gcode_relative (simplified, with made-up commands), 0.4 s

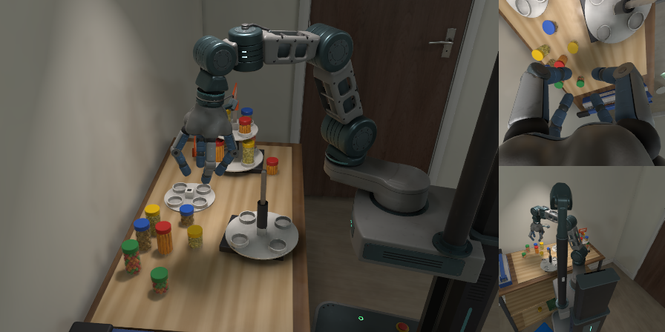R 526 262 273, 9 10 -99, -49 87 4, 55, tips 0 -37 158, 37 0 157, 0 37 157, -37 0 158. Base. Camera 200 1084 806, 22 -83 -51, -96 -26 2

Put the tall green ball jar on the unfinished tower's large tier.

G91 G1 X66.6 Y48.3 Z-45.2 A-3.7 B-0.5 C2.0 S54.6
